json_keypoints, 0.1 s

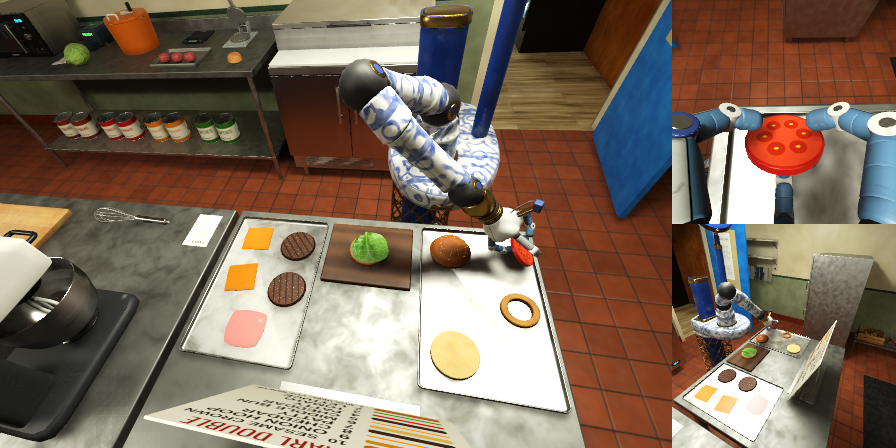R 352 244 56, 2 73 -69, 86 -36 -36, 46, tips 0 -30 133, 27 15 133, -27 16 133. Base. Camera 912 -71 755, -62 -20 -75, -19 98 -10
{"arm": {"points": [349.6, 157.0, 138.3, 323.4, 255.9, 67.5, 380.2, 232.3, 44.1], "thumb": [0.0, -30.4, 133.2], "index": [26.6, 15.3, 132.5], "middle": [-27.4, 15.9, 132.7]}, "base": [0.0, 0.0, 0.000]}

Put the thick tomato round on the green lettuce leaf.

{"arm": {"points": [349.0, 156.7, 137.6, 324.8, 254.8, 65.9, 377.6, 232.8, 44.1], "thumb": [0.0, -29.7, 132.5], "index": [24.3, 14.1, 132.7], "middle": [-24.5, 14.2, 132.6]}, "base": [0.0, -0.1, 0.000]}
